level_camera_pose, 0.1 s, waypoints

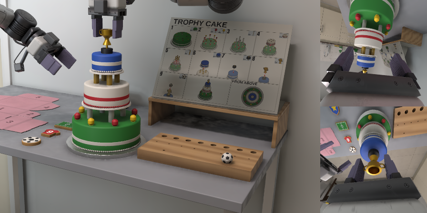R -145 129 1241, 0 100 0, 92 -1 -39, 51. L -285 234 1287, 75 64 -17, 22 0 98, 94. Base. Camera 465, 1 26 96, 100 -4 0
R464532560500600500592499461051 L429558572575564483522500598094 B500500500

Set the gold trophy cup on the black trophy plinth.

R464533560500600500592501460048 L429558572575564483522500598093
